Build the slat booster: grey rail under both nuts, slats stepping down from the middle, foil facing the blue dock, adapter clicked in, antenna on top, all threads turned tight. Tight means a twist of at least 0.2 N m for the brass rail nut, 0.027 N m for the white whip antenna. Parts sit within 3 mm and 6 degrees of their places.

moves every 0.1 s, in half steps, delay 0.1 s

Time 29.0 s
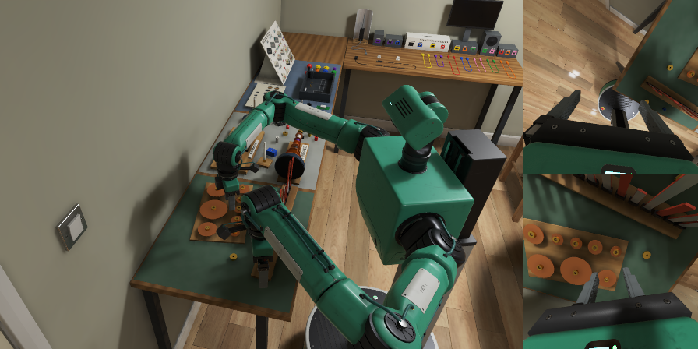C538 R473741505500600500540500408046e510687588 L500707415500600500490500599110e554664340

R512490381500446500500e456492397
R510540414500462500500
R507586452498480501500
R503614483
R502614499498498501500
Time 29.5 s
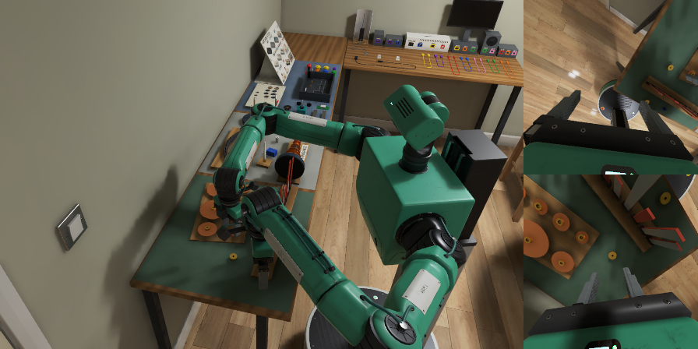C538 R475754482500600500570500428046e503694571 L500707414500600500490500599110e554665340

R502590503
R504560502
R503528501
R501508502
hold
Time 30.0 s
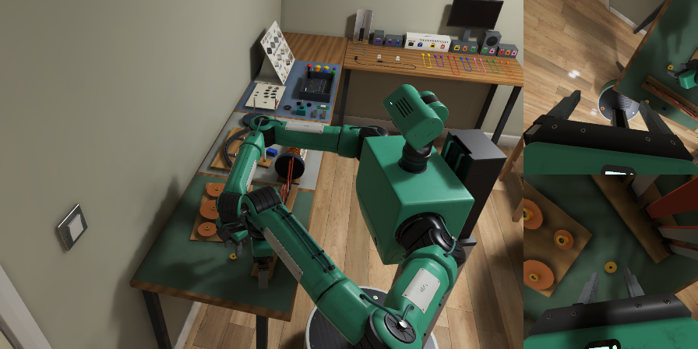C538 R475769482500600500570500428046e503702570 L500707414500600500490500599110e554665340

hold
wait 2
R502498503
R502498506
hold
hold
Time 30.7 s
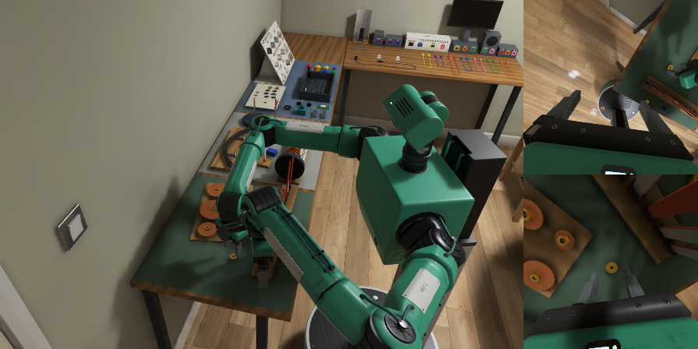C538 R475769482500600500570500428046e503702571 L500707414500600500490500599110e554665340

hold
R504520499 L506500479500494500500
R504540499 L511502452500486500500
R504546499 L514506421500476500500
R502536499500500500460 L517508400500470500500
